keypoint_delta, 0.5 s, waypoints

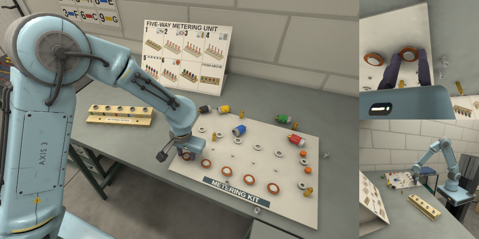R -23 568 410, -1 100 -1, -91 0 42, 35. Base. Camera 599, -4 70 71, 100 5 0

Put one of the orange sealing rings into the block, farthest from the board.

R499485500497501503505501499 B500500500
